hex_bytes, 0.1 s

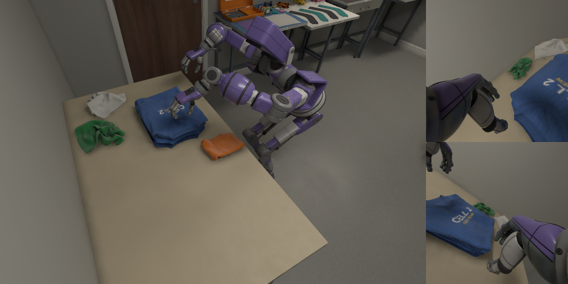R -110 729 1234, -23 96 -12, -87 -26 -41, 46, tips 15 17 124, 21 77 126, 4 78 126, -13 78 122. L -127 709 845, -20 98 -7, 92 21 34, 51, tips 15 -14 125, 21 -80 126, 4 -80 125, -13 -80 121. Base. Camera 1697, 1 73 69, 100 -2 0

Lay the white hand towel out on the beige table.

8008008008008008008538008008008008008008008008008008008008008008008008008007698008008008008008008008008008008008008DA7267E0
